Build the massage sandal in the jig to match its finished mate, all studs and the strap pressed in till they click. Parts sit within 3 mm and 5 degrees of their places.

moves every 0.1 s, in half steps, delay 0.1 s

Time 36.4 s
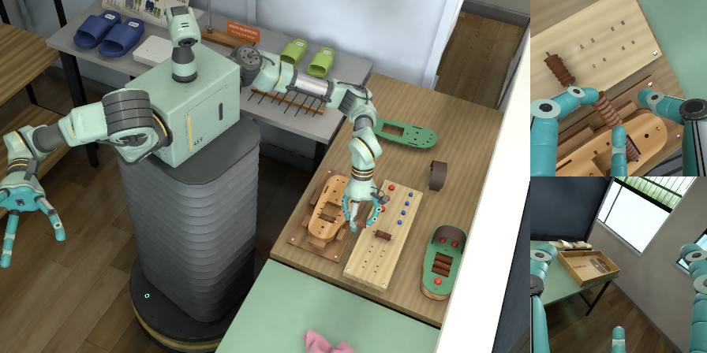C547 R386729415519507402402501481142t500418647i571541647m429541647e435691467 L571833517502594465459469414052t500533646i530484647m470483647e573793607

L423510579500504526500m504501499e484528573
L436518566499506528500
L450522551498504525500i495501499
L470518531m505501499
L485508516499502509500
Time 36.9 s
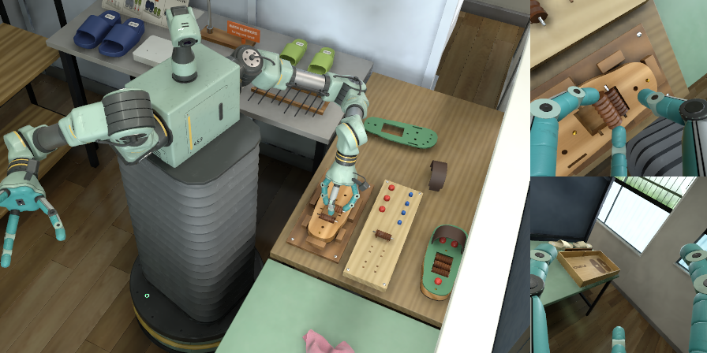C547 R386729415520507402402501480142t500418647i571541647m429541647e435692467 L557836531486592465462462416051t500533646i530484647m470483646e569798620

hold
L499498502
hold
Lm506501499
hold
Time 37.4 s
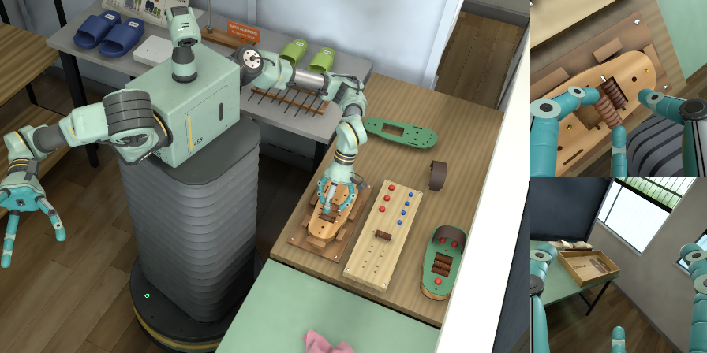C547 R386729415520507402402501480142t500418647i571541647m429541647e435692467 L556837531484592465462461416051t500533646i530484647m471483646e569799621

L499500502i494500498
L501510503500496500500
L501522503499494502500
L501530506501492503500i494500499
L501530506
L501526503m506501499
L499524502m507501499
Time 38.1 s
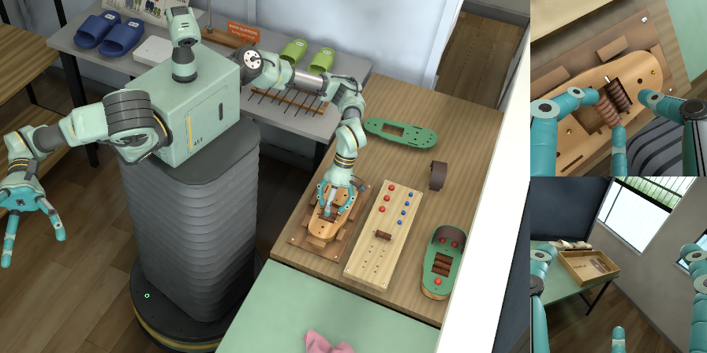C547 R386729415520507402402501480142t500418647i571541647m429541647e435692467 L557842532484592464466461415051t500533646i529483646m470483647e568802622

hold
Li493501499
hold
hold
Lt500505500i499498500m502498499
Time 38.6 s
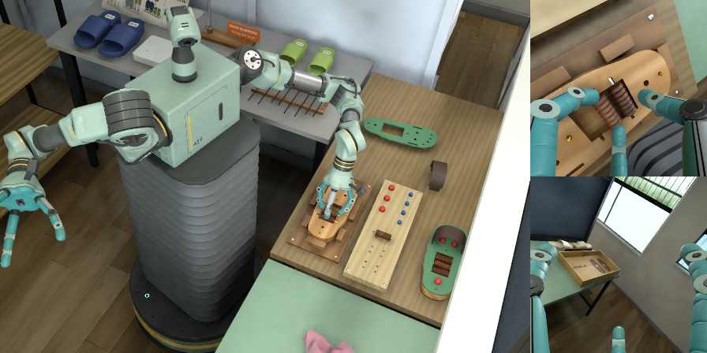C547 R386729415519507402402501481142t500418647i571541647m429541647e435692467 L557844532485592464466461415052t500534646i529483646m470483647e567802622

L497498501t500506500i500497500m501497499
L497496501500500500500i501496500m500497499
Li502496500m500497499
Lt500501500i503496500m499497500
Li503497500m498499500
Li504497500m497500500
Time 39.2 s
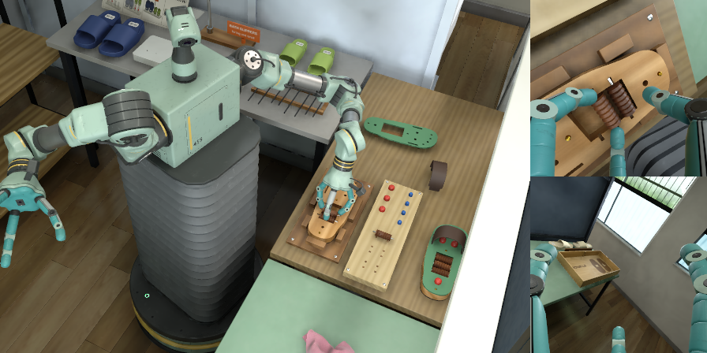C547 R386729415519507402402501481142t500418647i571541647m429541647e435692467 L557843532485592464466461415059t500539646i531481646m469480646e567802622

Li504498501m497500501
Li504498501
Li504498501
Lm499500500
L502494501
L509480497502500494500i504499501
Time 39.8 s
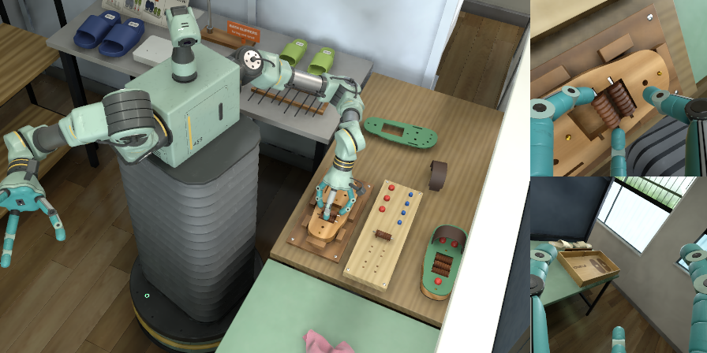C547 R386729415520507402402501480142t500418647i571541647m429541647e435692467 L557843532485592464466461415063t500539646i534479646m466480647e567802622

L523464491501498487500
L543454478503498473500i500501500
L564454467505496467500i498501500
L585462457506496466500
L601468451504496472500i498501500
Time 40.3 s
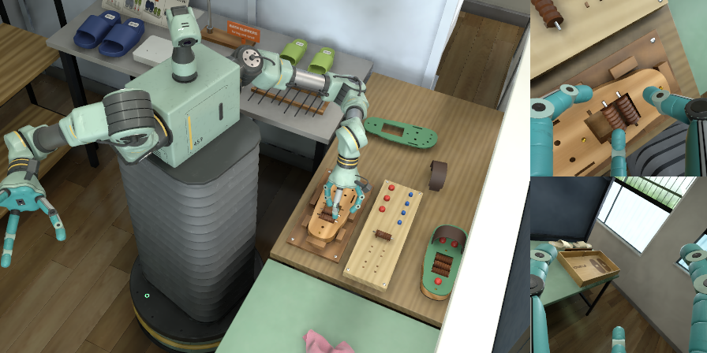C547 R386729415519507402402501481142t500418647i571541647m429541647e435692467 L566836527500594466461469413064t500539646i535479647m466480647e571796616

L613478447503500485500
L616486446500502500500
L608496451496506517500e506490439
L596504458493508529500e502498435
L579510466493508533500
